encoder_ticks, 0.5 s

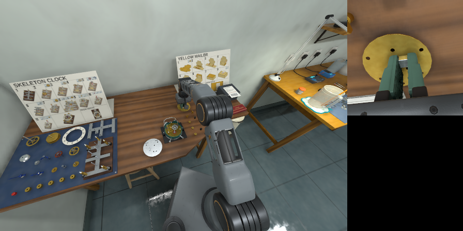R joints -30 55 62 0 62 -5, 576 295 28, 0 1 -100, -56 83 1, 11. Torso joints 472. Base. Head 17 52. Camera 13 189 643, 59 18 -79, 29 -96 0
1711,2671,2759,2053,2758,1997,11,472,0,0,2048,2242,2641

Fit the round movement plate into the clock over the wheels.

1646,2441,3036,2052,2712,2062,0,472,0,0,2048,2242,2641
